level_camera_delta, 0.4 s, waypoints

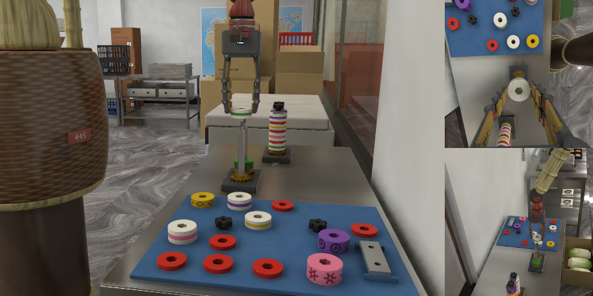R 48 142 998, 0 100 0, -98 0 18, 52. Base. Camera 361, 0 25 97, 100 0 0

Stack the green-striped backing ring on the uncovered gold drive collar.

R501600501500500500491 B500500500
